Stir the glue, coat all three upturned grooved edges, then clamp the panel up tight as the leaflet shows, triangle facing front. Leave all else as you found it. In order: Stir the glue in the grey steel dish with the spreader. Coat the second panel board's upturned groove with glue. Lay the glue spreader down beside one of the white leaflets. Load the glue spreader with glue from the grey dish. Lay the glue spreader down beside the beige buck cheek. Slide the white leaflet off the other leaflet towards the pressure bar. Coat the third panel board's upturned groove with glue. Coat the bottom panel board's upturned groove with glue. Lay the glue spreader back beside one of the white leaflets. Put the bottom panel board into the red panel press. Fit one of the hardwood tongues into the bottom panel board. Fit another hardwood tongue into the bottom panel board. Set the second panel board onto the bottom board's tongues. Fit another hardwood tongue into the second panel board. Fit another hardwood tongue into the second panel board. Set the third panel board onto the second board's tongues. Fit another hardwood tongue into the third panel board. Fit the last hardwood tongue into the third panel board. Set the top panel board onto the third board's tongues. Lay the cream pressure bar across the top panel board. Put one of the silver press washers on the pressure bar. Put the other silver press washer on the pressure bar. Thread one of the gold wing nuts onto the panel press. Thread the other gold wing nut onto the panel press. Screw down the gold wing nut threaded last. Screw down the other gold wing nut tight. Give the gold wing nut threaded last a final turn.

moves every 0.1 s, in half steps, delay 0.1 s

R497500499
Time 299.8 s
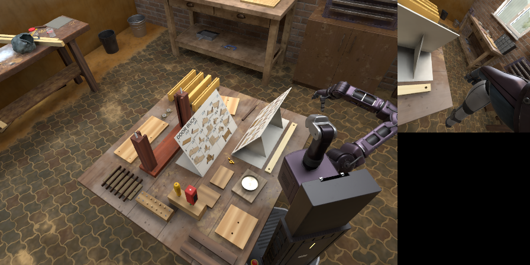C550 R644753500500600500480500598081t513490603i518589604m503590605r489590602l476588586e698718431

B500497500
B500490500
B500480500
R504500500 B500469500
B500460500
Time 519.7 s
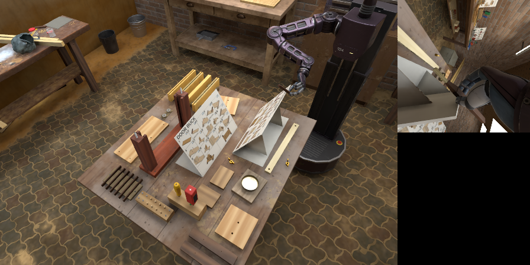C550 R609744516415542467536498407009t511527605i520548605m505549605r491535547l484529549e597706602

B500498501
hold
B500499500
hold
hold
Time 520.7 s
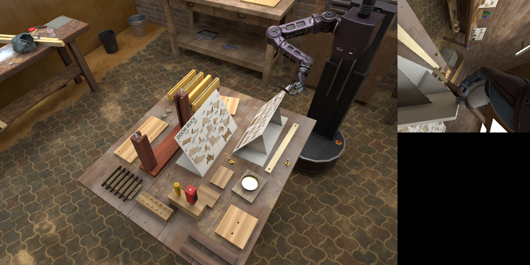C550 R608744517416542466536498407009t511527605i520548605m505549605r491535547l484529549e596706603

B500492502
B500491502
B500491503
B499490503
B499490503
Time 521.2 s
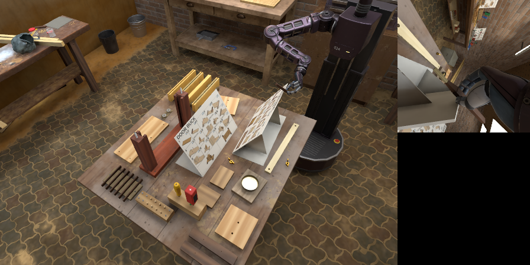C550 R606745519416542466537498407009t511527605i520548605m505549605r491535547l484529549e593706605

B500489503
B500490503
B500490503
B499491502
B500492502
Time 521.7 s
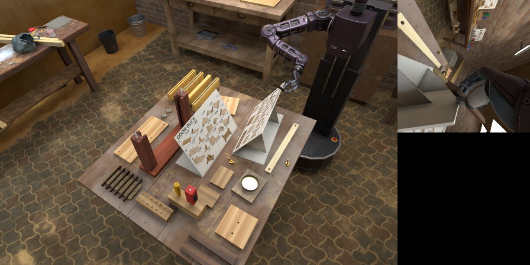C550 R603745522416542465538498407009t511527605i520548605m505549605r491535547l484529549e589706608

B500493502
B500495502
B499496501
hold
hold
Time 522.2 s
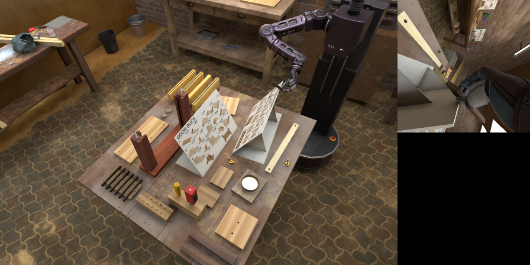C550 R601745524416542464538498408009t511527605i520548605m505549605r491535547l484529549e587706609

B500499500
B500497501
B500496501
B500495502
B500493502
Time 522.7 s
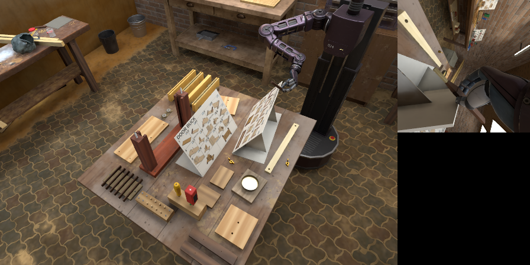C550 R600744524417542464538498408009t511527605i520548605m505549605r491535547l484529549e586706610

B500491502
B500491502
B500490503
B499490503
B499490503
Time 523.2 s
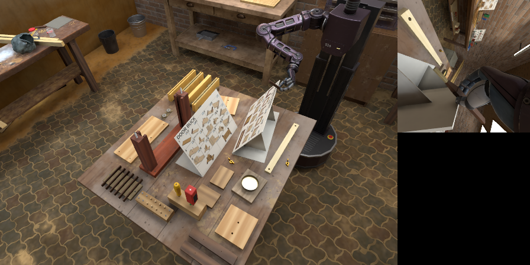C550 R598745527417542463539498408009t511527605i520548605m505549605r491535547l484529549e582706613

B500490503
B500489503
B499490503
B499491502
B500493502
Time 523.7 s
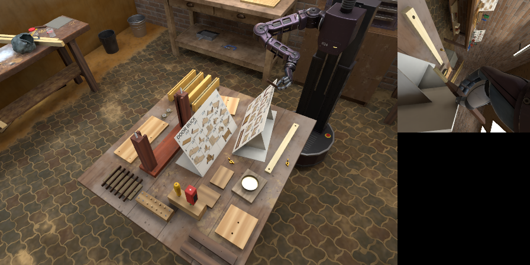C550 R594745529417542462540498409009t511527605i520548605m505549605r491535547l484529549e578707615

B500494502
B500495501
hold
hold
B500499501
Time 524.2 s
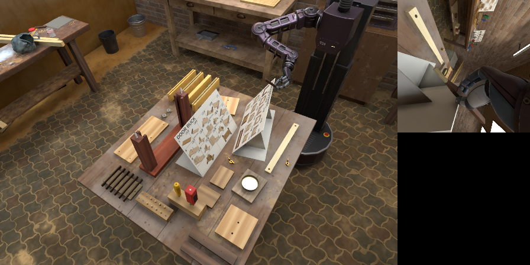C550 R593745531417542462541498409009t511527605i520548605m505549605r491535547l484529549e577707616

B500498501
B500497501
B500495501
B499493502
B499492502
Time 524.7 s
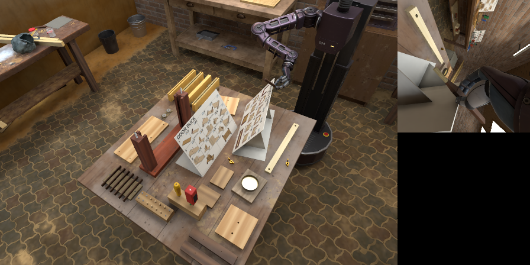C550 R592744531418542462541498409009t511527605i520548605m505549605r491535547l484529549e575706617

B500491502
B500491503
B500490503
B499490503
B499489503
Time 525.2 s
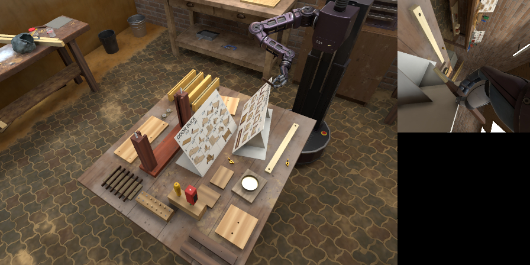C550 R589745534418542461542498409009t511527605i520548605m505549605r491535547l484529549e571706619

B500490503
B500490503
B500491502
B500492502
B500494502
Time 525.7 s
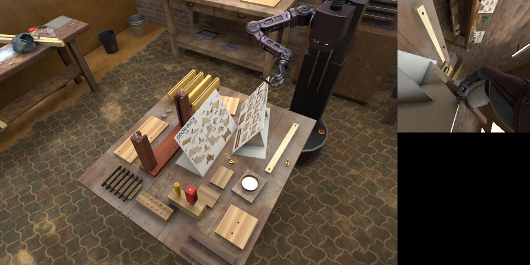C550 R587744536418542460543498410009t511527605i520548605m505549605r491535547l484529549e568706621

B499495502
B499496501
B500497500
hold
B500499500
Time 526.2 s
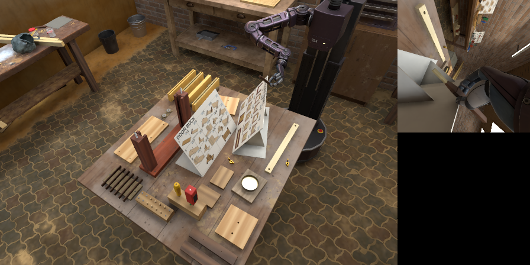C550 R585744538418542460543498410009t511527605i520548605m505549605r491535547l484529549e566706622

B500498501
B500496502
B500494502
B500493502
B500492502
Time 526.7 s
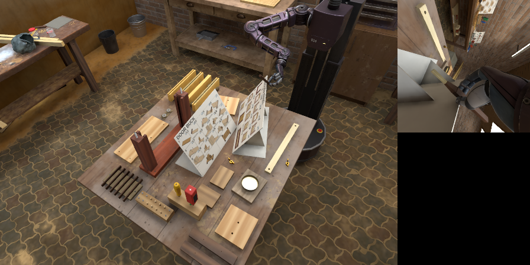C550 R584744538419542460544498410009t510527604i520548605m505549605r491535547l484529549e565706623

B499491502
B499490503
B500489503
B500489503
B499490503
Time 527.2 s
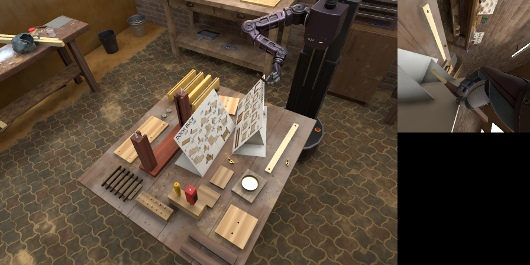C550 R582744541419542459544498410009t510527604i520548605m505550605r491535547l484529549e561706625

B499490503
B500490502
B500492502
B500493502
B500494502
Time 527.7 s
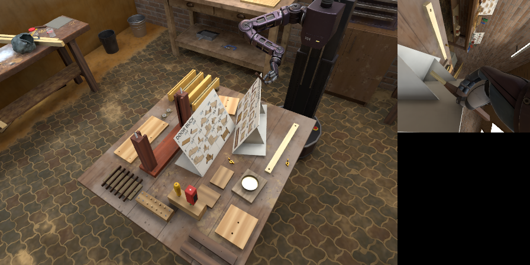C550 R578744543419542458545498411009t510527604i520548605m505550605r491535547l484529549e557706627

B500495501
B500497501
hold
B500498501
B499497501
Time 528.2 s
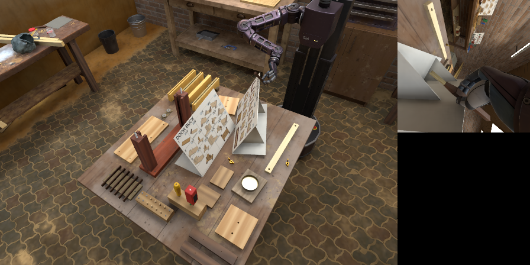C550 R577744544420542458546498411009t510527604i520548605m505550605r491535547l484529549e556706628

hold
hold
hold
B500499500
hold
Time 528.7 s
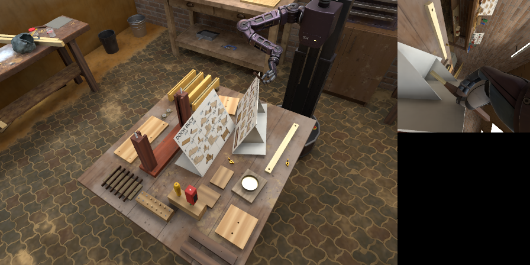C550 R577744544420542458546498411009t510527604i520548605m505550605r491535547l484529549e555706629

B500498500
hold
B500498501
B500497501
B500496501
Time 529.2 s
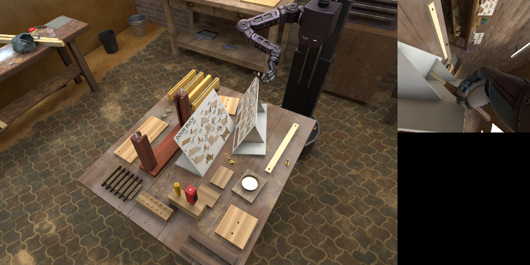C550 R576744545420542457546498411009t510527604i520548605m505550605r491535547l484529549e555706629

B500497501
B500497501
B500496501
B500495501
B500496501
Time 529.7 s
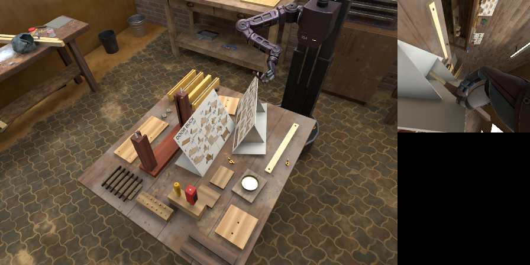C550 R575744546420542457546498411009t510527604i520548605m505550605r491535547l484529549e553706630

B500496501
B500495501
B500495502
B500495502
B499495502
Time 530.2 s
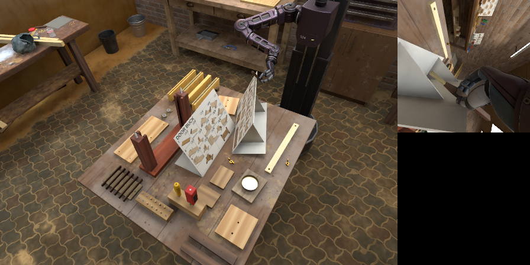C550 R573744547420542457547498412009t510527604i520548605m505550605r491535547l484529549e551706631

B499494501
B500494501
B500494501
B500495502
B500495502
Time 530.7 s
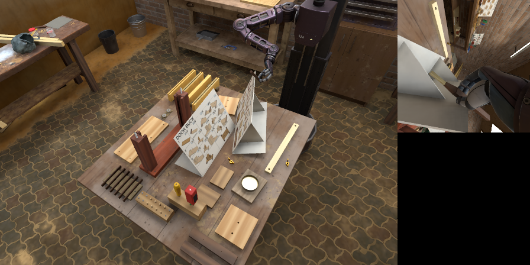C550 R572744548420542456547498412009t510527604i520548605m505550605r491535547l484529549e549706632

B500495502
B500494501
B500494501
B499494501
B499495502
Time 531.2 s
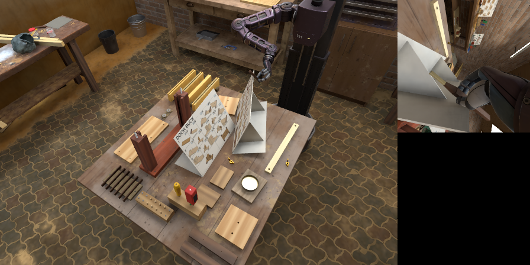C550 R569744550421542456548498412009t510527604i520548605m505550605r491535547l484529549e546706634

B500495502
B500495501
B500495501
B500496501
B500496501
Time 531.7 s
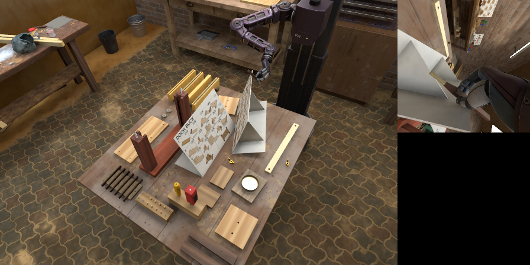C550 R568744551421542455548498412009t510527604i520548605m505550605r491535547l484529549e544706635

B500496501
B500496501
B500497501
B500497501
B500497501
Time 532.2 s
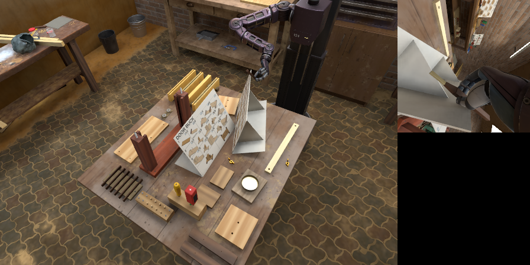C550 R567744552421542455548498413009t510527604i520548605m505550605r491535547l484529549e543706635

B499497501
hold
B500498501
hold
hold
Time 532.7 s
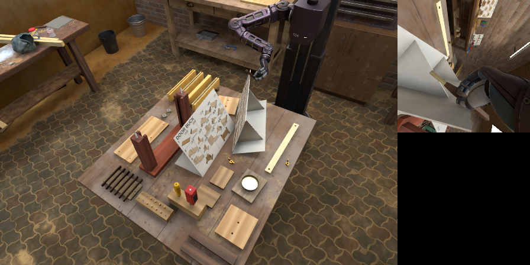C550 R566744552421542455549498413009t510527604i520548605m505550605r491535547l484529549e542706636

hold
B500499500
B500498500
B500496501
B500494502
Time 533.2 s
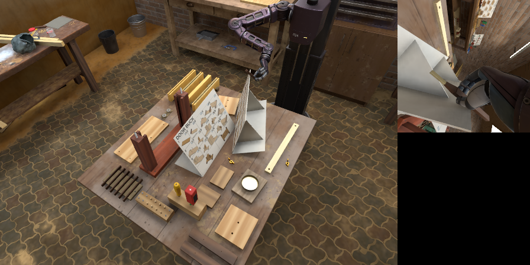C550 R566744552421542455549498413009t510527604i520548605m505550605r491535547l484529549e542706636

B499492502
B499491502
B500492502
B500495502
hold
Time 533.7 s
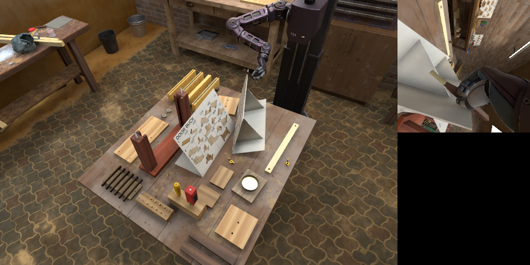C550 R563744554421542454549498413009t510527604i520548605m505550605r491535547l484529549e538706638

hold
hold
B500499500
hold
B500498500
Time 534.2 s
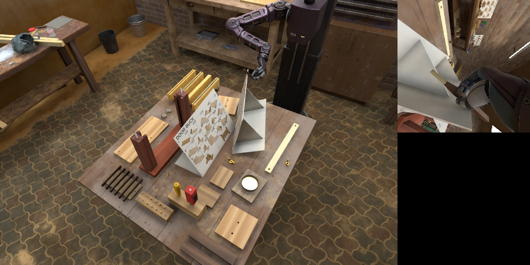C550 R563744554422542454550498413009t510527604i520548605m505550605r491535547l484529549e538706638

B500498501
B500497501
B500497501
B500497501
B500497501
